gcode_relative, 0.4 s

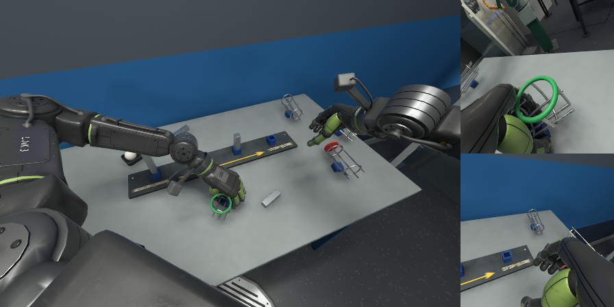R 519 -28 1051, 0 43 -90, 100 1 1, 50, tips 15 14 124, 21 80 126, 4 79 125, -12 80 121, -28 82 109. L 321 144 868, -3 -6 -100, -12 99 -6, 27, tips 15 -23 124, 22 -65 126, 4 -66 125, -12 -60 122, -28 -90 109. Base. Camera 94 33 1386, 60 27 -75, 40 -91 0

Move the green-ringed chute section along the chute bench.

T1 G91 G1 X0.0 Y0.0 Z0.0 A0.0 B0.0 C0.0 S50.4
T2 G91 G1 X0.1 Y0.5 Z2.0 A0.0 B0.0 C0.0 S74.3
T2 M100 (thumb) -0.2 21.5 0.3
T2 M100 (index) 0.1 -26.2 0.2
T2 M100 (middle) -0.1 -24.8 0.3
T2 M100 (ring) -1.0 -24.7 0.5
T2 M100 (little) -0.8 -10.7 -5.1
